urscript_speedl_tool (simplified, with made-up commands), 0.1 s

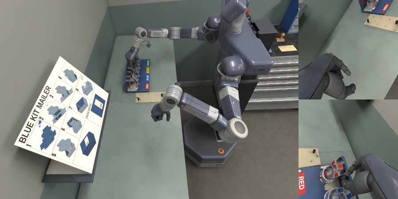R -194 892 1068, -2 100 -1, -72 -2 -70, 1, tips 16 36 125, 16 60 125, 7 44 67, -10 42 59, -21 40 53. L 3 833 556, 24 96 -11, 87 -26 -43, 12, tips 15 -27 124, 15 -65 125, 7 -43 74, -10 -40 66, -22 -39 60. Base. Camera 1074, -7 77 64, 100 9 0

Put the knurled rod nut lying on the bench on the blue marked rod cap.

right: speedl(in_tool([-0.058, -0.015, 0.056, 0.00, 0.00, 0.00]), a=5)
right: rq_move(255)
right: set_thumb([0.000, 0.000, 0.000])
right: set_index([0.000, 0.000, 0.000])
right: set_middle([0.000, 0.000, 0.000])
right: set_ring([0.000, 0.000, 0.000])
right: set_little([0.000, 0.000, 0.000])
left: speedl(in_tool([0.000, 0.000, 0.000, 0.00, 0.00, 0.00]), a=5)
left: rq_move(224)
left: set_thumb([0.000, 0.000, 0.000])
left: set_index([0.000, 0.000, 0.000])
left: set_middle([0.000, 0.000, 0.000])
left: set_ring([0.000, 0.000, 0.000])
left: set_little([0.000, 0.000, 0.000])
set_base([0.000, 0.000, 0.00])
